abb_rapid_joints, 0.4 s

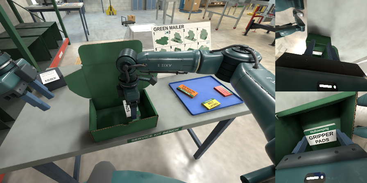R joints 89 27 -91 99 -91 89 -19, 444 -74 864, -1 -1 -100, -100 -2 1, 93. L joints 91 57 -76 108 -73 88 -36, 432 190 978, 1 -34 -94, 100 1 0, 40. Torso joints 314. Base. Camera 111 -20 1249, 73 -18 -66, -24 -97 0
T_ROB_R: MoveAbsJ [88.7,26.8,-91.5,99.0,-91.1,89.0,-19.1], vmax, fine, tool0;
T_ROB_R: g_MoveTo 92.8;
T_ROB_L: MoveAbsJ [91.4,56.7,-76.0,108.1,-72.8,88.0,-35.8], vmax, fine, tool0;
T_ROB_L: g_MoveTo 40.3;
Set_torso [314.2];
Set_base [0.0,0.0,0.0];

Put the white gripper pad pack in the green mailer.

T_ROB_R: MoveAbsJ [84.7,26.8,-94.0,98.6,-95.7,84.9,-19.2], vmax, fine, tool0;
T_ROB_R: g_MoveTo 88.5;
